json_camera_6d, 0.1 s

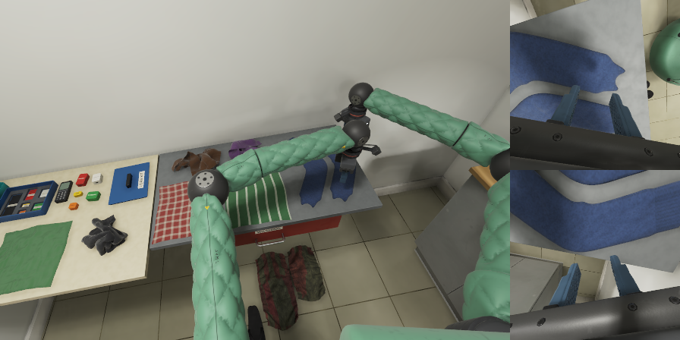R 411 -144 1127, 8 65 75, -56 -59 57, 45. L 341 18 1001, 7 65 76, -32 73 -60, 45. Base. Camera 1645, -7 -65 -75
{"right": {"position": [0.411, -0.144, 1.127], "rotation": [-0.822, 0.469, -0.323, -0.564, -0.594, 0.574], "gripper": 0.045}, "left": {"position": [0.341, 0.018, 1.001], "rotation": [0.945, 0.196, -0.260, -0.317, 0.733, -0.602], "gripper": 0.045}, "base": [0.000, 0.000, 0.000]}

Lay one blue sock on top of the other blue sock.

{"right": {"position": [0.378, -0.159, 1.149], "rotation": [-0.818, 0.471, -0.331, -0.571, -0.595, 0.565], "gripper": 0.045}, "left": {"position": [0.341, 0.018, 1.001], "rotation": [0.945, 0.196, -0.261, -0.317, 0.733, -0.601], "gripper": 0.045}, "base": [0.000, 0.000, 0.000]}
